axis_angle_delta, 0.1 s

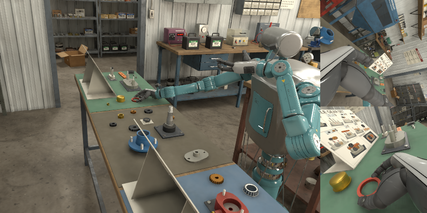R 757 -425 9, 88 16 -45, 18 -98 2, 35, tips 17 11 125, 16 78 125, 6 44 67. L 396 96 413, 10 -98 17, -92 -2 39, 96, tips 15 12 123, 21 -106 124, 4 -106 125. Base. Camera 891 1153 657, -17 -90 -40, -99 16 6

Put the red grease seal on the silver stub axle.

right position: 0.0 -0.1 0.6; rotation: -0.37 0.85 -0.38 0.2; gripper: 2.0; thumb: -0.1 1.4 -0.1; index: 0.1 -1.4 -0.2; middle: 0.0 0.0 -0.2
left position: 0.0 0.0 0.0
base: 0.0 0.0 0.0
